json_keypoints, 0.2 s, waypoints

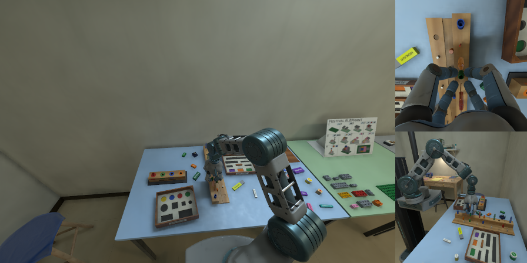R 499 27 838, 0 0 -100, 71 71 0, 26, tips 0 -23 157, 23 0 157, 0 22 157, -22 0 157. Base. Camera 26 156 1571, 79 -6 -61, -8 -100 0
{"arm": {"points": [498.8, 27.5, 958.5, 482.5, 10.7, 838.6, 515.0, 43.2, 838.4], "thumb": [0.0, -22.5, 157.1], "index": [22.6, 0.0, 157.4], "middle": [0.0, 22.5, 157.4], "ring": [-22.2, 0.0, 157.5]}, "base": [0.0, 0.0, 0.000]}

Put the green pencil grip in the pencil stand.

{"arm": {"points": [499.0, 27.1, 945.7, 483.0, 10.5, 825.7, 515.6, 43.0, 825.7], "index": [22.8, 0.0, 157.5], "middle": [0.0, 23.3, 157.8], "ring": [-23.1, 0.0, 157.7]}, "base": [0.1, 0.0, 0.001]}
